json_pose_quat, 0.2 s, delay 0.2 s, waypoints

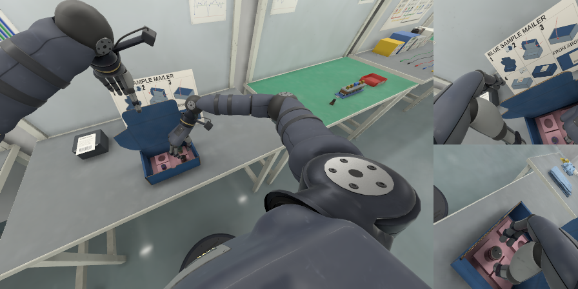R 516 -130 890, 1 0 -100, -16 99 0, 37, tips 14 20 124, 24 72 126, 6 72 126, -10 43 57, -22 41 52. L 588 -45 1156, 0 0 -100, -100 0 0, 96, tips 15 12 123, 21 -106 124, 4 -106 125, -13 -107 122, -28 -104 102. Base. Camera 114 -42 1420, 52 -35 -78, -56 -83 0
{"right": {"position": [0.516, -0.130, 0.890], "rotation": [0.006, -0.079, 0.997, -0.001], "gripper": 0.037, "thumb": [0.014, 0.020, 0.124], "index": [0.024, 0.072, 0.126], "middle": [0.006, 0.072, 0.126], "ring": [-0.010, 0.043, 0.057], "little": [-0.022, 0.041, 0.052]}, "left": {"position": [0.588, -0.045, 1.156], "rotation": [0.001, 0.707, -0.707, 0.000], "gripper": 0.096, "thumb": [0.015, 0.012, 0.123], "index": [0.021, -0.106, 0.124], "middle": [0.004, -0.106, 0.125], "ring": [-0.013, -0.107, 0.122], "little": [-0.028, -0.104, 0.102]}, "base": [0.000, 0.000, 0.000]}

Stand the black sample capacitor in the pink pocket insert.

{"right": {"position": [0.521, -0.218, 0.916], "rotation": [0.041, 0.004, 0.999, -0.013], "gripper": 0.061, "thumb": [0.014, 0.009, 0.124], "index": [0.024, 0.085, 0.126], "middle": [0.006, 0.085, 0.126], "ring": [-0.010, 0.041, 0.064], "little": [-0.021, 0.039, 0.058]}, "left": {"position": [0.587, -0.046, 1.156], "rotation": [0.000, 0.707, -0.707, 0.000]}, "base": [0.000, 0.000, -0.001]}
